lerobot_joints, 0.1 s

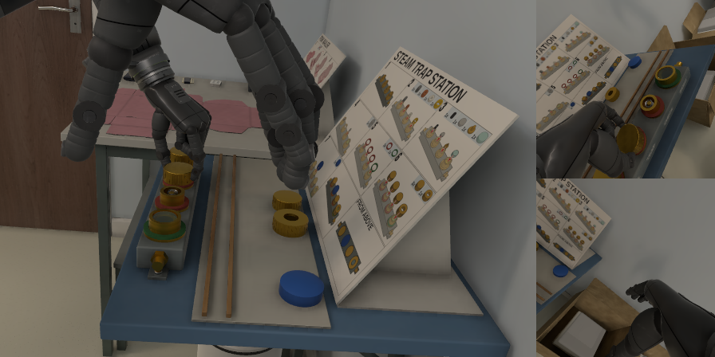R joints 107 61 -57 99 -100 103 -146, 474 -338 282, 0 0 -100, 100 0 0, 96, tips 15 -12 123, 21 106 124, 4 106 125, -13 107 122, -28 104 102. L joints 131 46 -128 122 77 -41 49, 456 133 60, 1 1 -100, -84 54 0, 23, tips 10 -22 123, 14 -76 125, 7 -45 63, -10 -42 56, -22 -41 51. Torso joints 247. Base. Camera 478 -603 386, 15 90 -41, 99 -12 11
{"right_j1.pos": 107.2, "right_j2.pos": 61.1, "right_j3.pos": -56.7, "right_j4.pos": 99.4, "right_j5.pos": -99.8, "right_j6.pos": 103.1, "right_j7.pos": -146.2, "right_grip.pos": 100, "right_thumb_x.pos": 15.0, "right_thumb_y.pos": -12.0, "right_thumb_z.pos": 123.1, "right_index_x.pos": 21.1, "right_index_y.pos": 105.7, "right_index_z.pos": 124.2, "right_middle_x.pos": 4.0, "right_middle_y.pos": 106.3, "right_middle_z.pos": 125.3, "right_ring_x.pos": -12.5, "right_ring_y.pos": 106.7, "right_ring_z.pos": 121.6, "right_little_x.pos": -28.1, "right_little_y.pos": 104.4, "right_little_z.pos": 102.2, "left_j1.pos": 131.3, "left_j2.pos": 46.1, "left_j3.pos": -127.6, "left_j4.pos": 122.2, "left_j5.pos": 76.7, "left_j6.pos": -41.4, "left_j7.pos": 49.2, "left_grip.pos": 24, "left_thumb_x.pos": 10.2, "left_thumb_y.pos": -22.5, "left_thumb_z.pos": 123.5, "left_index_x.pos": 13.5, "left_index_y.pos": -76.3, "left_index_z.pos": 125.3, "left_middle_x.pos": 6.8, "left_middle_y.pos": -44.7, "left_middle_z.pos": 62.5, "left_ring_x.pos": -9.8, "left_ring_y.pos": -42.2, "left_ring_z.pos": 55.9, "left_little_x.pos": -21.7, "left_little_y.pos": -41.4, "left_little_z.pos": 51.2, "t1.pos": 247.0, "forward.pos": 0.0, "left.pos": 0.0, "turn_left.pos": 0.0}

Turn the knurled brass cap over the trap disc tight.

{"right_j1.pos": 107.2, "right_j2.pos": 61.3, "right_j3.pos": -56.6, "right_j4.pos": 99.6, "right_j5.pos": -99.7, "right_j6.pos": 103.1, "right_j7.pos": -146.2, "right_grip.pos": 100, "right_thumb_x.pos": 14.9, "right_thumb_y.pos": -12.0, "right_thumb_z.pos": 123.1, "right_index_x.pos": 21.1, "right_index_y.pos": 105.6, "right_index_z.pos": 124.3, "right_middle_x.pos": 3.9, "right_middle_y.pos": 106.3, "right_middle_z.pos": 125.3, "right_ring_x.pos": -12.6, "right_ring_y.pos": 106.7, "right_ring_z.pos": 121.6, "right_little_x.pos": -28.2, "right_little_y.pos": 104.3, "right_little_z.pos": 102.2, "left_j1.pos": 126.0, "left_j2.pos": 50.0, "left_j3.pos": -122.3, "left_j4.pos": 117.9, "left_j5.pos": 95.2, "left_j6.pos": -38.3, "left_j7.pos": 13.9, "left_grip.pos": 9, "left_thumb_x.pos": 17.3, "left_thumb_y.pos": -40.6, "left_thumb_z.pos": 119.5, "left_index_x.pos": 18.3, "left_index_y.pos": -48.1, "left_index_z.pos": 118.1, "left_middle_x.pos": 6.8, "left_middle_y.pos": -44.8, "left_middle_z.pos": 62.4, "left_ring_x.pos": -10.6, "left_ring_y.pos": -43.6, "left_ring_z.pos": 55.3, "left_little_x.pos": -21.1, "left_little_y.pos": -40.6, "left_little_z.pos": 51.9, "t1.pos": 247.1, "forward.pos": -0.2, "left.pos": 0.1, "turn_left.pos": 0.0}
